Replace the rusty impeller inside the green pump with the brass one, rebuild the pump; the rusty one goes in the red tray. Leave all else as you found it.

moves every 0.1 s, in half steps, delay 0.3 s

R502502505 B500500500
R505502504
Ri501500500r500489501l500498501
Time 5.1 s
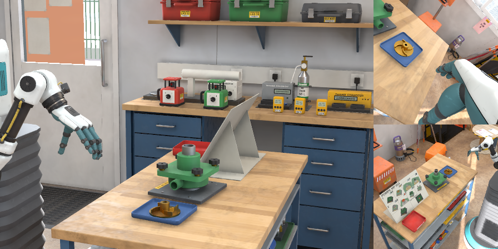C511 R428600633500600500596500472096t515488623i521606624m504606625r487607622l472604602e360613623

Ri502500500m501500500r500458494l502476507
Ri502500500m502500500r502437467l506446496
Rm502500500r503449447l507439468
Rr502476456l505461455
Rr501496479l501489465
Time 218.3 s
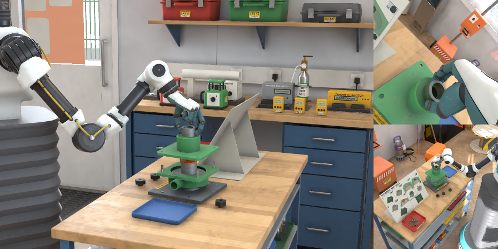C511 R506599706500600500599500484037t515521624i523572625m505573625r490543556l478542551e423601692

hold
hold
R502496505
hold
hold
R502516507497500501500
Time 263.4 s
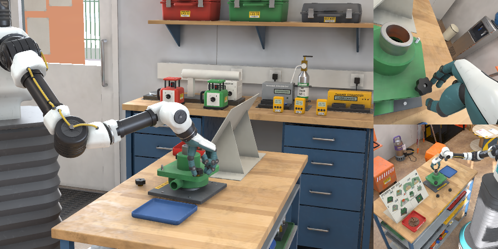C511 R516626678500600500587500549030t515524624i524569625m506570625r490540566l479539559e420589645

R490432530498494499500
R481422555498488499500
R472426581500484500500
R468440595501482503500
R466452600499480502500
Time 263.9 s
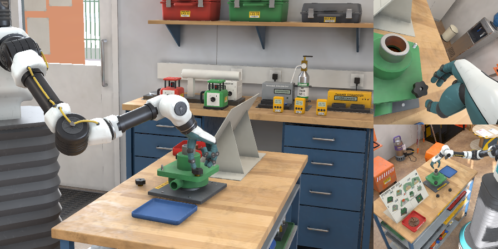C511 R515618679500600500587500550039t515520624i524574625m506574625r490540566l479539559e421586643

R465462602499478502500
R463492603500478500500
R463526602500480500500
R465552598500482500500
R468562593500482500500
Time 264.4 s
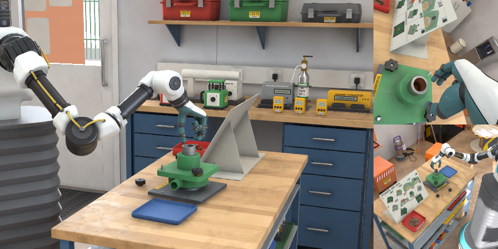C511 R507603701500600500577500563042t515518624i524576625m506576625r490540566l479539559e426592658

R467568590500482500500
R467570590500482500500
R468572588498482499500
R470576583498482499500
R471578579500484500500
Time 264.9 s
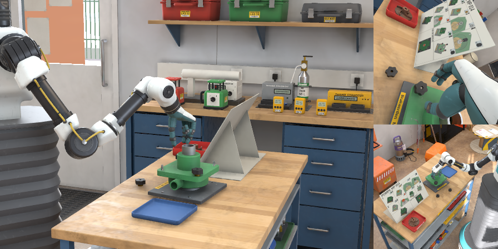C511 R497614725500600500566500576042t515518624i524576625m506576625r490540566l479539559e419604683

R473574573500486500500
R480556559500490500500
R486540542500492500500
R495520521
hold
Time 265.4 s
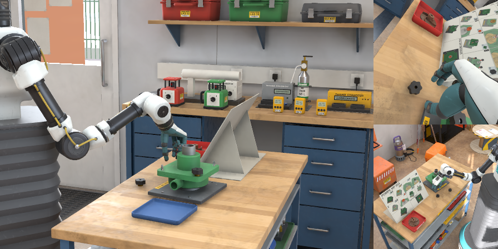C511 R489633745500600500554500584042t515518624i523576625m506576625r490540566l479539559e408609702

hold
hold
hold
R497520501
R494540500
R494552500
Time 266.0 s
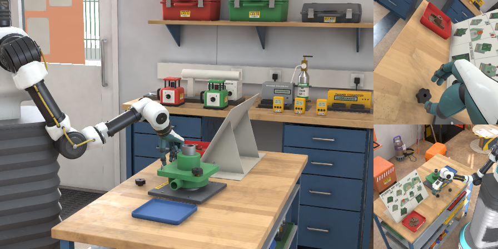C511 R488638750500600500551500586042t515518624i524576625m506576625r490540566l479539559e405609706

R499546502
R501528503
hold
hold
Rt500506500i500495500m500495500
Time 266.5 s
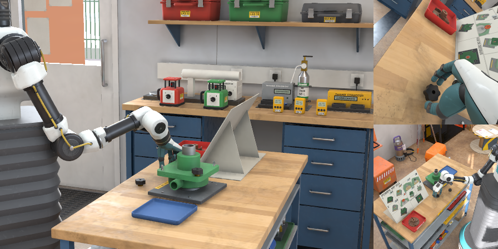C511 R487647750500600500551500586042t515518624i524576625m506576625r490540566l479539559e403611704

R501502504
Rt500506500i500495500
Rt500505500i500495500m500495500
Rt500501500i500495500
Ri500499500m500499500
Rt501510498i500497499m500497499r500500498l500500499
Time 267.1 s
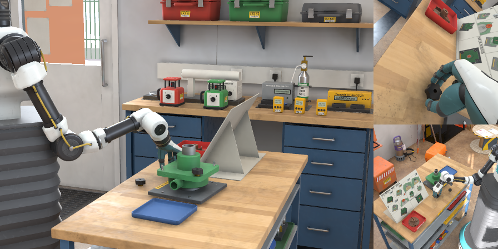C511 R487648750500600500551500586033t515523624i523571625m506571625r490540566l479539559e403611704

Rt502520495i499494498m500494498r500500497l500500497
Rt502524492i499490497m500491496r500500497
Rt501522493m500490496r500500497l501500497
Ri498488497m499488496r500500497
Rr500500497l501501498
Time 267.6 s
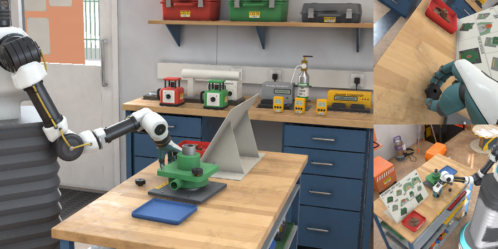C511 R487648750500600500551500586029t516525624i524569625m506570625r490540565l479539558e403611704

Rt502521494r500500497l500501498
hold
Ri499488497r500501497l500500498
hold
R501490503
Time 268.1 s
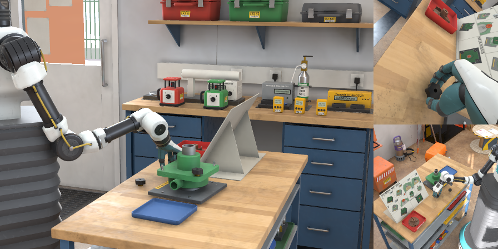C511 R487648750500600500551500586028t515526624i523569625m505569625r490540560l479540554e403611704

R501474503t501522493r500501498l500501499
R510452497500498500500
R522434486
R534418474500494500500m501489496r499502499l500501499
R543416466500492500500
R552418459500492500500
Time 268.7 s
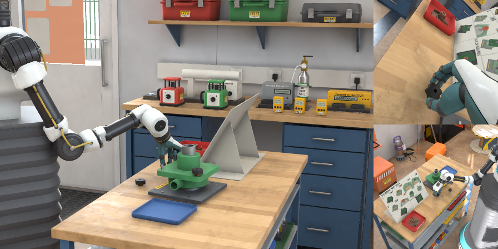C511 R487643749500600500550500586027t515526624i524568625m505569625r490541557l479541552e404610704

R558428452499492502500
R566444444499490502500
R572464438500488500500
R578480433500486500500
R583486431500486500500
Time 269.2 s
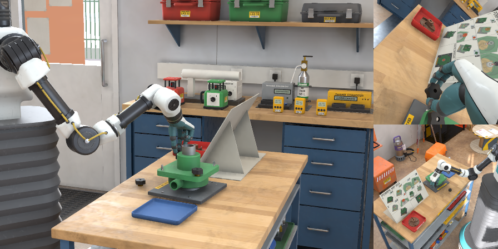C511 R498622739500600500545500589028t515526624i524568625m507569625r490543556l478542551e420603696

R579488434500488500500
R574490437500488500500
R563492445500490500500
R547494461501492498500t503522493
R526496479
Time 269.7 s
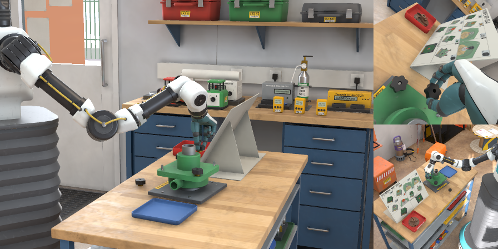C511 R518616722500600500534500594027t514526624i525568625m507569625r490543556l478542551e437588686

R511498493498498499500
hold
hold
hold
R499516504t504522493
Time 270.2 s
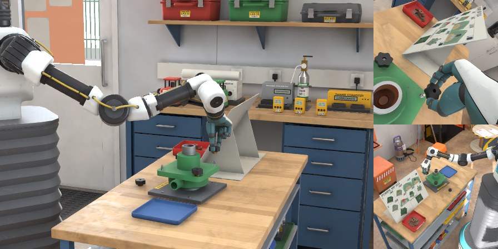C511 R528615712500600501529500596027t515526624i525568625m507569625r490543556l478542551e446577685

R501528504
R500534506
R501526504
R499524504
R497522503
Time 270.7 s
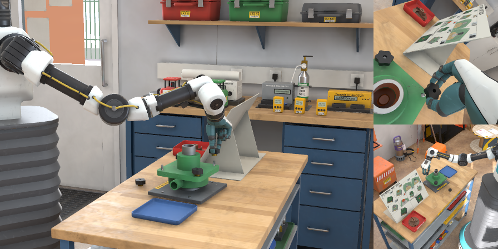C511 R528617712500600500529500596027t516526624i525568625m507569625r490543556l478542551e445577686

R497522503
R499522504500504500500
R501514504500530500500
R498504506500560500500
R498502506500572500500
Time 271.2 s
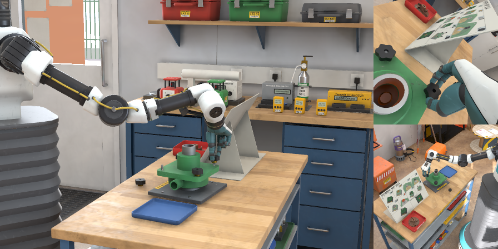C511 R528623712500600500529500596027t516526624i525568625m506569625r490543556l478542551e445578687

R498502506500550500500
hold
hold
hold
Rt502512498i499494499m500495499
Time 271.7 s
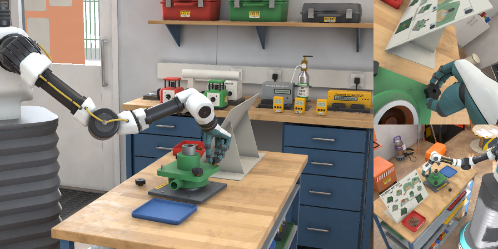C511 R528625712500600500564500577027t515526624i524568625m506568625r490543556l478542551e437589684

R503500503t500501500i500500501m500499500
R518500489t500498500i500502500m500502500
R533502477498500499500t500497500i500504500m500504500
R530500479i500503499
R513500492m500502500
Rt500498500i499501500m500501500r500498504l500499504
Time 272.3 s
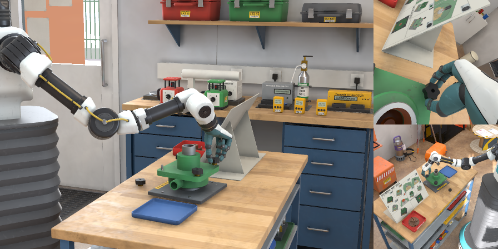C511 R530625711500600500565500576032t516523625i525570626m506569625r490543556l478542551e438588684

Rr500499504l500499503
Ri499501500r500498507l501498506
Rt500501500r500499507l501498506
Rt500510498i499496499m500496499r500499505l501499504
Rt500503500i500497500m500497500r500500503l500500503
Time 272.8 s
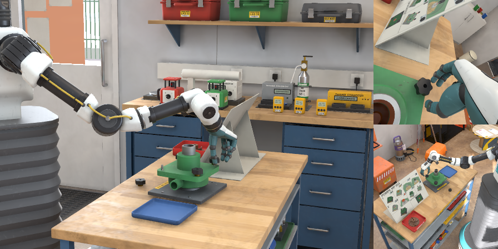C511 R533625709501600500565500576037t515520625i524573625m506572625r490542559l478541554e440585684

Rt501512498i500495500m500495499r501500500l501500500
Rt500498501i500500501m500500501r500500501l500500501
Rt500509498i500496499m500496499r500500499l500500499
R499502508t499494501i500501500m500502501r500500501l500500501
R499502527
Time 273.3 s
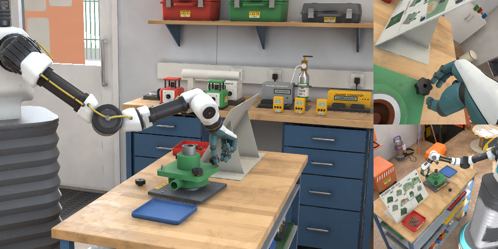C511 R533625709501600500565500576025t516529623i524569625m506568624r490540565l479539559e440585684

R495500547
R471500555m500501500
R443500550t504502500
R441502524t510508500
R466502488t510512499
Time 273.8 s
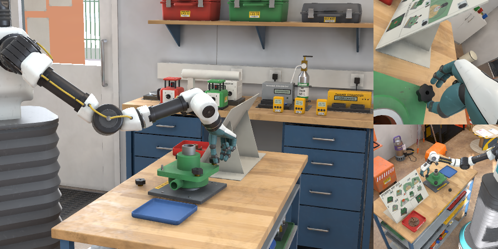C511 R532625713501600499565500576035t509519624i523570625m506570625r490540566l479539560e440585687

R503502454t503504499
R532502443t499500500
R555504455m499496499
R560504478m498490499
R535504516i499492499m499495499
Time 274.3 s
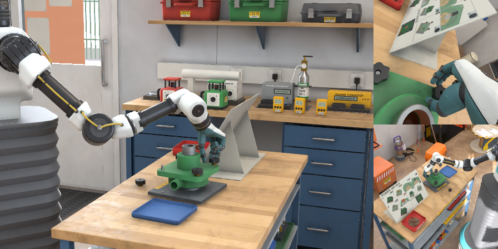C511 R524624713501600500564499577033t517525624i523570625m508577626r490540566l479539560e433592682

R502500551i500497500m500499500
R462500563
R440500553i500501500m500501500
R441500524t509507500m500501500
R468500489t509511499
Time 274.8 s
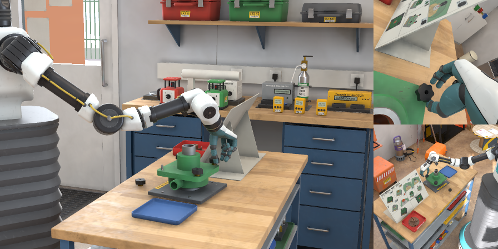C511 R533625713501600499565500576034t510520624i524569625m506569625r490540566l479539560e440585687

R503502453t503504499
R532504443t500501500
R553504455
R558506478t498499501i499497500m499490499
R537504517t499499500i498492499m500495499
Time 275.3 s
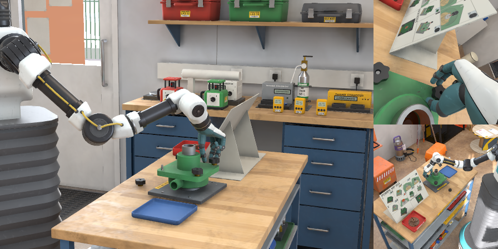C511 R525625713501600500564499576033t517525624i524570625m507577626r490540566l479539560e433592682

R503500552i499496500m500499500
R463500566i500499500m500501500
R438500553
R441500524t510507500i500501500
R466500488t510511500
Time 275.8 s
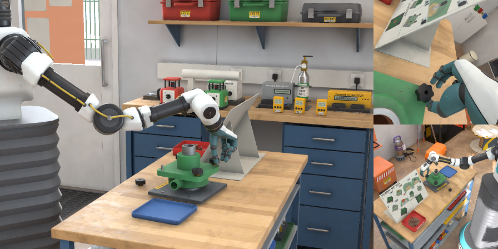C511 R533625713501600499565500576033t509521624i523569625m506569625r490540566l479539560e440585687

R503502454t503504500
R531504445t499500500
R555504455
R561506476m499491498
R537504517i499492499
